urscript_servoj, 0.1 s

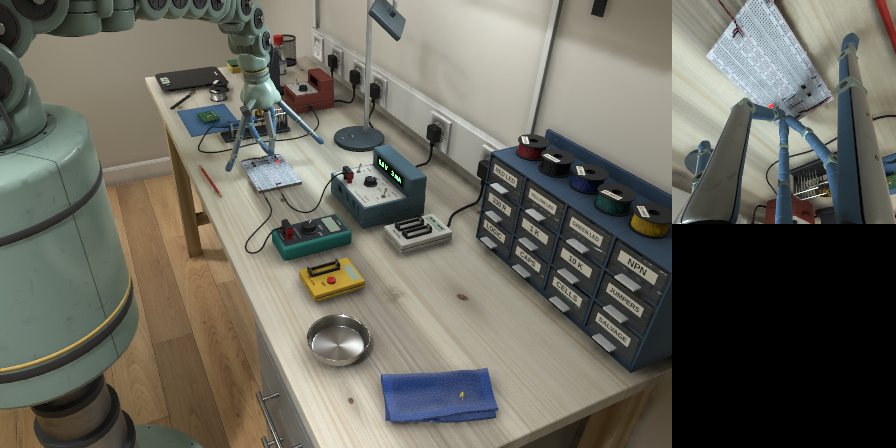R joints 20 33 -10 3 -6 21 -39, 692 -58 39, 14 -3 -99, 73 67 8, 1, tips 0 -7 191, 116 -38 183, 4 5 191, -4 5 191, -123 -40 179. Torso joints 235. Camera -423 -658 665, 77 29 -56, 35 -93 0
servoj([0.3424, 0.5753, -0.1809, 0.0458, -0.0981, 0.3678, -0.6883])
rq_move(253)
set_thumb([0.000, -0.007, 0.191])
set_index([0.116, -0.038, 0.183])
set_middle([0.004, 0.005, 0.191])
set_ring([-0.004, 0.005, 0.191])
set_little([-0.123, -0.040, 0.179])
set_torso([0.235])

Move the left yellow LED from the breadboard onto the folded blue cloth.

servoj([0.4109, 0.5898, -0.2267, 0.0252, -0.1298, 0.3849, -0.6657])
rq_move(254)
set_thumb([0.000, -0.001, 0.188])
set_index([0.123, -0.040, 0.178])
set_middle([0.000, 0.001, 0.188])
set_ring([0.000, 0.000, 0.189])
set_little([-0.124, -0.040, 0.178])
